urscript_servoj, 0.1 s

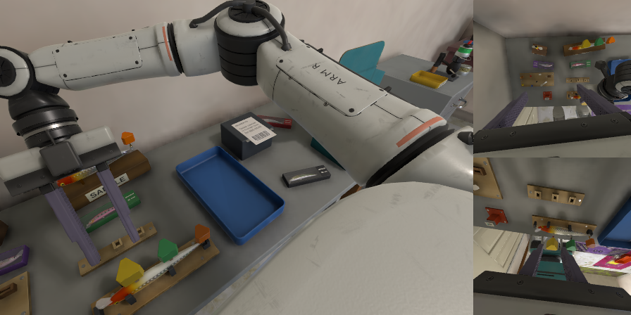R joints 102 13 -104 72 139 -100 64, 373 -32 972, -61 8 -79, -12 -99 -1, 46. L joints 126 17 -101 58 -60 108 -137, 515 130 1164, 0 0 -100, 0 -100 0, 128. Torso joints 322. Base. Camera 130 -57 1296, 53 -51 -68, -69 -72 0
servoj([1.7777, 0.2226, -1.8092, 1.2503, 2.4220, -1.7530, 1.1252]) # right
rq_move(163) # right
servoj([2.2000, 0.2892, -1.7598, 1.0198, -1.0499, 1.8816, -2.3851]) # left
rq_move(0) # left
set_torso([0.322])
set_base([0.000, 0.000, 0.0000])

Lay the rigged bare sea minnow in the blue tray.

servoj([1.7940, 0.2414, -1.8132, 1.3254, 2.4003, -1.7045, 1.1612]) # right
servoj([2.2008, 0.2905, -1.7594, 1.0226, -1.0495, 1.8813, -2.3834]) # left
set_base([0.000, 0.000, -0.0001])
